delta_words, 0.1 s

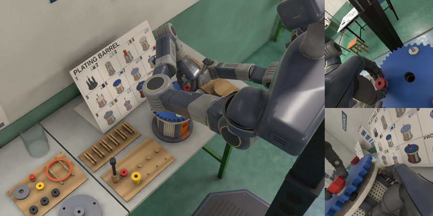R 81 1246 1016, -25 14 -96, -97 0 25, 87, tips 15 -8 124, 21 94 126, 4 94 126, -13 94 122, -28 91 108. L 118 1150 1010, 0 100 1, -85 0 53, 22, tips 15 -28 124, 24 -64 125, 6 -66 125, -10 -43 56, -22 -41 51. Base. Camera 1331, 2 78 62, 100 -2 0

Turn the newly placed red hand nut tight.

R right 0 tipaway 0 close 15t501528503i499482501m500493499r500496500l500500501 L right 2 away 1 cw 18 close 14t500492499i499504499m500504499r500500500l501500500 B500500500
